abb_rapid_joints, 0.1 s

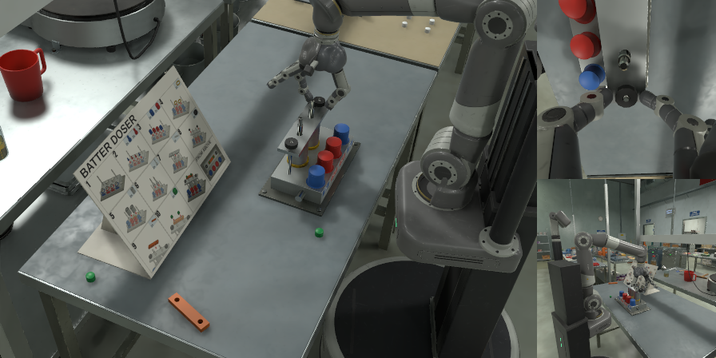R joints 22 -9 -3 118 -25 84 -27, 388 -156 982, 0 0 -100, 92 -39 0, 36, tips 0 -31 176, 30 124 157, 0 29 178, -30 122 160. Torso joints 574. Base. Camera 371 1246 2017, 7 -72 -69, -99 -13 3
MoveAbsJ [21.6,-9.3,-3.5,118.1,-24.8,84.2,-26.5], vmax, fine, tool0;
g_MoveTo 36.2;
Set_thumb [0.0,-31.0,175.9];
Set_index [30.3,124.3,156.9];
Set_middle [0.0,28.5,178.1];
Set_ring [-30.3,122.0,159.5];
Set_torso [574.1];
Set_base [0.0,0.0,0.0];

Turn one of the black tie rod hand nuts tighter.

MoveAbsJ [20.1,-9.3,-4.9,117.9,-25.1,84.4,-41.4], vmax, fine, tool0;
Set_thumb [0.0,-31.2,175.9];
Set_index [30.3,124.9,157.0];
Set_middle [0.0,28.0,178.0];
Set_ring [-30.3,125.8,155.8];
